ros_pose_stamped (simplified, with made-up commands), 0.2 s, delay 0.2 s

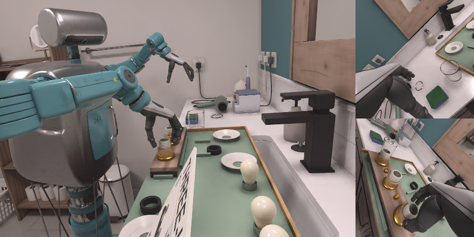R 423 -177 106, 0 0 -100, 88 48 0, 48, tips 15 15 124, 24 78 125, 6 78 126. L 428 333 227, 0 0 -100, -100 0 0, 96, tips 15 12 123, 21 -106 124, 4 -106 125. Base. Camera 567 -836 368, -14 95 -28, 99 11 -9
right_pose: {position: {x: 0.4231, y: -0.1774, z: 0.1059}, orientation: {x: -0.509, y: -0.861, z: 0.000, w: 0.002}}
right_gripper: {position: 0.0482}
right_thumb: {thumb_x: 0.0151, thumb_y: 0.0147, thumb_z: 0.1244}
right_index: {index_x: 0.0241, index_y: 0.0782, index_z: 0.1254}
right_middle: {middle_x: 0.0063, middle_y: 0.0778, middle_z: 0.1257}
left_pose: {position: {x: 0.4281, y: 0.3332, z: 0.2266}, orientation: {x: 0.707, y: -0.707, z: 0.000, w: 0.000}}
left_gripper: {position: 0.0960}
left_thumb: {thumb_x: 0.0152, thumb_y: 0.0120, thumb_z: 0.1231}
left_index: {index_x: 0.0212, index_y: -0.1057, index_z: 0.1242}
left_middle: {middle_x: 0.0041, middle_y: -0.1062, middle_z: 0.1253}
base: {forward: 0.0000, left: 0.0000, turn_left: 0.000}

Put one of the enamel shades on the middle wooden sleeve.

right_pose: {position: {x: 0.4232, y: -0.1774, z: 0.1859}, orientation: {x: -0.508, y: -0.861, z: 0.000, w: 0.002}}
right_gripper: {position: 0.0570}
right_thumb: {thumb_x: 0.0151, thumb_y: 0.0104, thumb_z: 0.1243}
right_index: {index_x: 0.0242, index_y: 0.0826, index_z: 0.1254}
right_middle: {middle_x: 0.0063, middle_y: 0.0832, middle_z: 0.1256}
